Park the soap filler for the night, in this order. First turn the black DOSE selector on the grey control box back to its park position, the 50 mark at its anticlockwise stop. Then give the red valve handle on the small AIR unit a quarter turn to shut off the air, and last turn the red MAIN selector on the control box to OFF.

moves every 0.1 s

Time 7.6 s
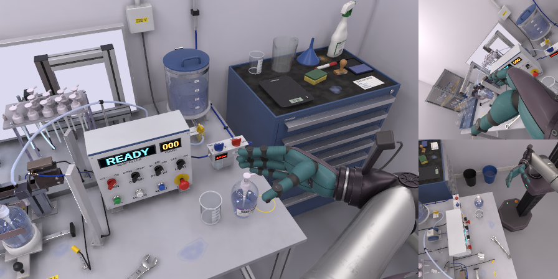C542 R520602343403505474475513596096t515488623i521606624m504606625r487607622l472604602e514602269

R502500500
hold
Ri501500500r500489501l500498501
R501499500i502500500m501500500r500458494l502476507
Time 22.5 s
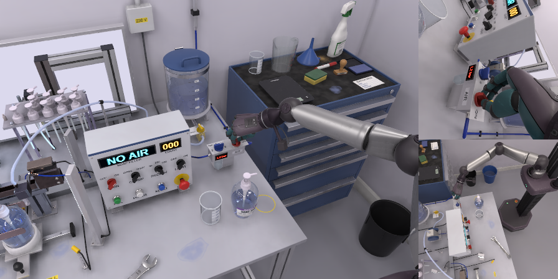C542 R524685457478588543403486481003t514537624i524555626m506555625r490542556l478542551e623629379

R504498500500475500500
R503498500500475500500
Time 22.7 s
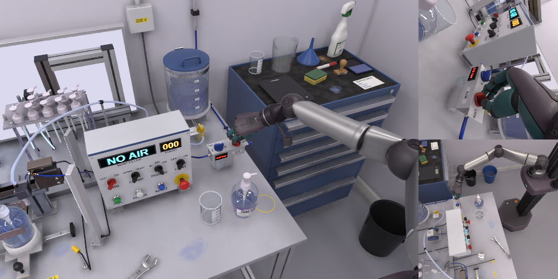C542 R525685457472587540407485467003t514538624i524556626m506556625r490542556l478542551e620633380

R503498500500476500500
R502498500500482500500
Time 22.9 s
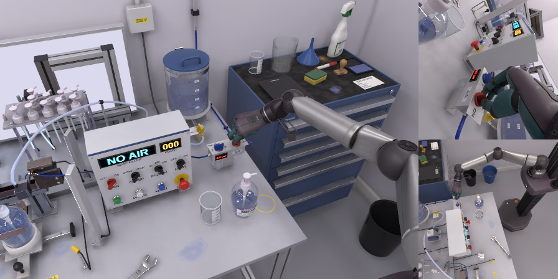C542 R525685457466587535413485454003t515538624i524556626m506556625r490542556l478542551e615635381

hold
R502498499
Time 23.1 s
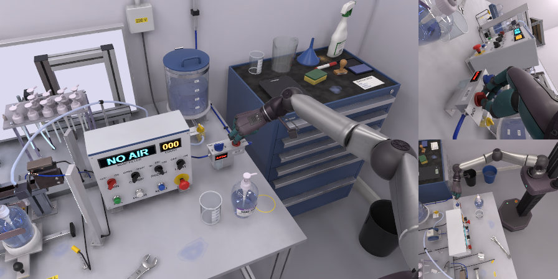C542 R525685457465587534415485449003t515538624i524556626m506555625r490542556l478542551e611635382

hold
hold
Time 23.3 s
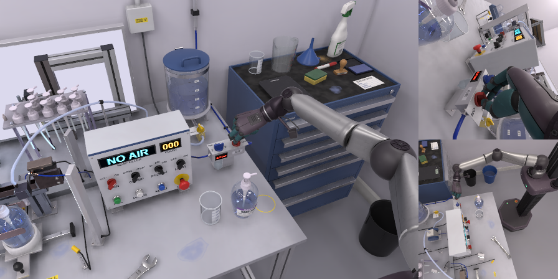C542 R525685457464587533415485449003t515538624i524556626m506555625r490542556l478542551e611635382

R501499499500500500500
hold
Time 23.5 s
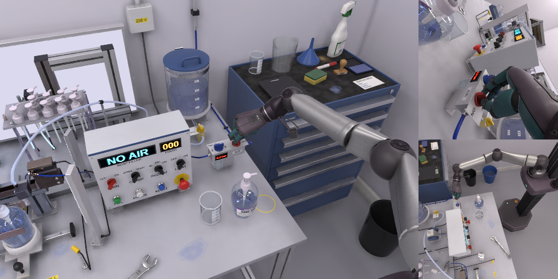C542 R525685457464587533415485449003t515538624i524556626m506555625r490542556l478542551e611635382

Rt501514495i498488495r500501500
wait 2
R501499499
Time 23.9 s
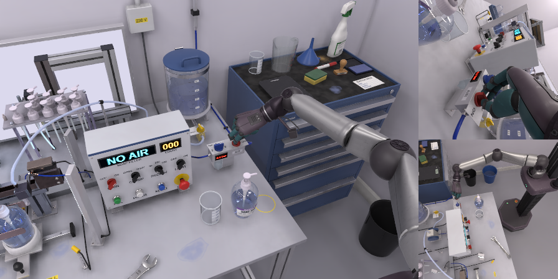C542 R525685457464587533415485449003t515538624i524556626m506555625r490543556l478542551e611635382

hold
hold
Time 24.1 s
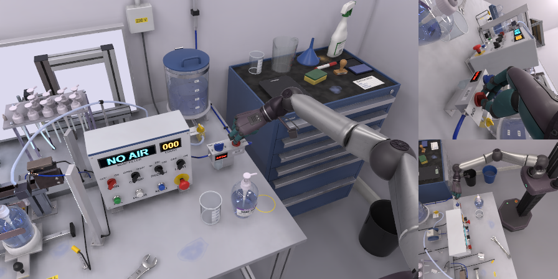C542 R525685457464587533415485449003t515538624i524556626m506555625r490543556l478542551e611635382

R501499499500504499500t500512496i498490497m500496498
R501498499501507499500t500505499i499496499m500498499
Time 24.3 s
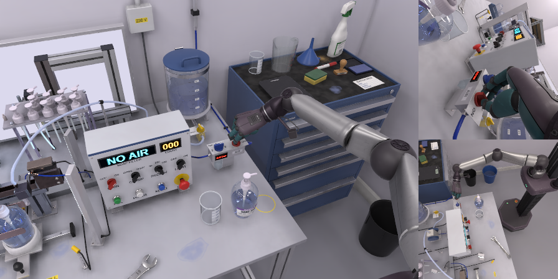C542 R525685457465587534414485451003t515538624i525556626m506555625r490543556l478542551e611635382

R501497498501510499500t500499500i500501500m500501500
R501495498501511500500t500497500i500503500m500503500
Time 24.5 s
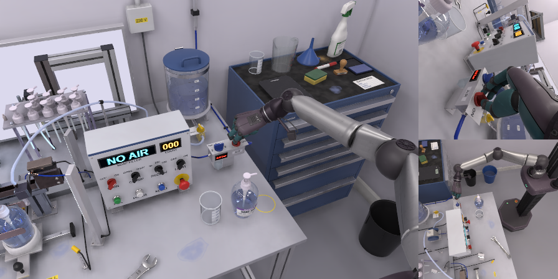C542 R525685457468587537411486456005t515537624i525558626m506557625r490543556l478542551e614635382

R503488496501509501500t500495500i500505500m500504500
R503479492501506504500t500491500i499511499m500510500r500499502l500499503
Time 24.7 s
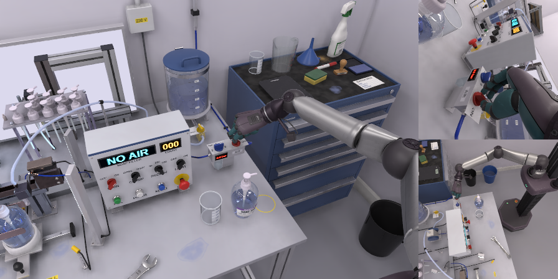C542 R525683457470587539409486461011t515534624i525561626m506559625r490543556l478542551e617633381

R499470483503504507500i499508499m500508500r500498506
R493465474504503510500r500499505l501498506
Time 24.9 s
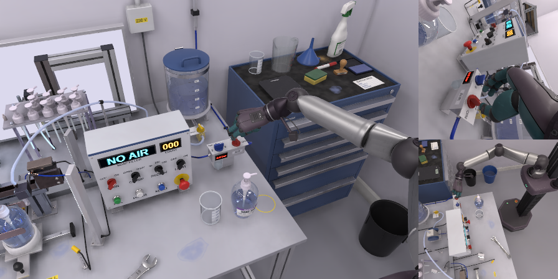C542 R525678455467585541409482463023t515528624i524567625m506566625r490541560l478541554e622632380

R483465462505504511500i500501500e532497488
R475468454505504512500r500500502l500500503e530497487
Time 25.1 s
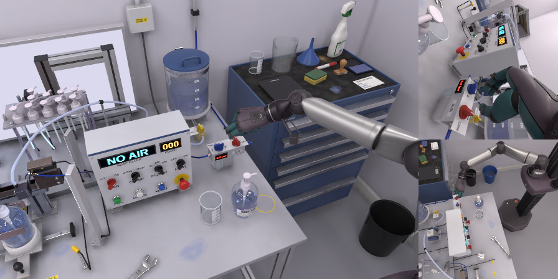C542 R522672448462581544409478465024t515528624i524567625m506566625r490541562l478539557e628630377

R467474449505504512500i500499500r500500502l500500502
R463480448506504513500r500500502
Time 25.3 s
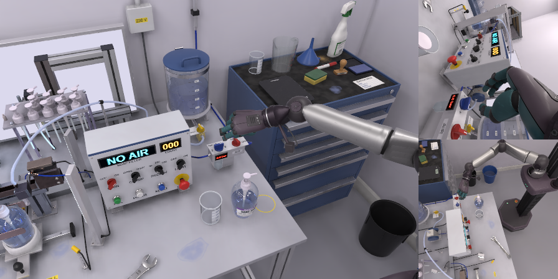C542 R516667440458577548410472466024t515527624i524567625m506566625r490541563l478540558e632629375

R460486448506504513500r500500502
R457491448505504513500l501500501
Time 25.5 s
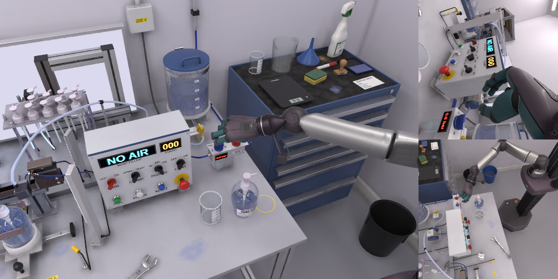C542 R509665431454572552412467467024t515527624i524567625m506566625r490541564l478539559e634628375

R455495450505504512500
R452498451505504512500r500499501
